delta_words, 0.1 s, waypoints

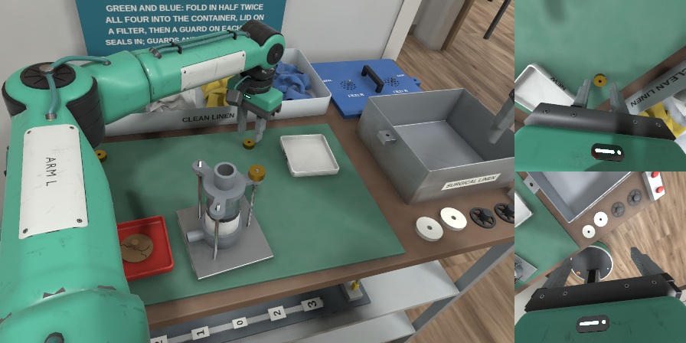R 471 333 436, 0 100 0, 99 0 -13, 110. L 46 538 641, 1 100 0, -80 1 61, 35. Base. Camera 591, 8 72 69, 99 -12 0

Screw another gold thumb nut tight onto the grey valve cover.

R up 2 tipaway 0 L up 1 away 1 tipaway 0 B500500500
